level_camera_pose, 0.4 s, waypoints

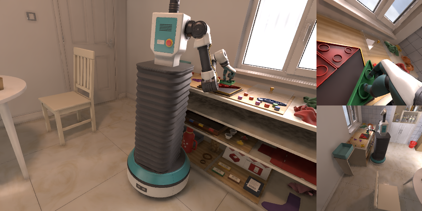R 579 304 1293, 2 100 1, 100 -2 9, 6, tips 15 32 125, 15 61 126, 7 45 64, -10 42 57, -22 41 52. Base. Camera 1215, 3 40 92, 100 -7 0
R645576573502600501600498509006t500500500i500500500m500500500r500500500l500500500 B500500500

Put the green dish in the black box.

R645587572502600500600498500000t501508498i501493498r500499501l500500501
